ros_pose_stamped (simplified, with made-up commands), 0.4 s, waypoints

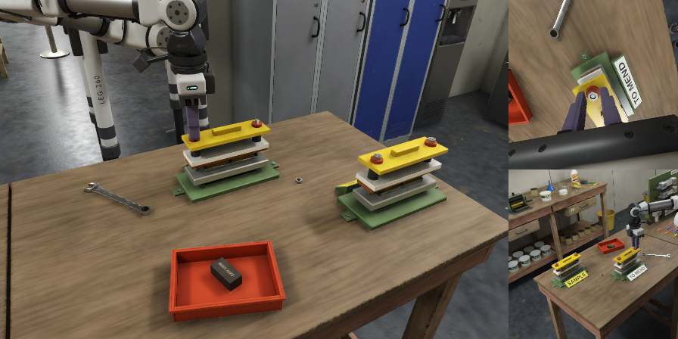R 619 -41 1000, 0 -1 -100, -96 26 -1, 23. Base. Camera 1266 -254 1343, -74 40 -55, 47 88 1
pose: {position: {x: 0.6188, y: -0.0410, z: 0.9997}, orientation: {x: 0.607, y: -0.795, z: 0.004, w: 0.000}}
gripper: {position: 0.0227}
base: {forward: 0.0000, left: 0.0000, turn_left: 0.000}

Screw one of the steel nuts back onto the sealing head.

pose: {position: {x: 0.6187, y: -0.0409, z: 0.9997}, orientation: {x: 0.885, y: -0.466, z: 0.007, w: 0.001}}
base: {forward: 0.0001, left: -0.0001, turn_left: 0.000}
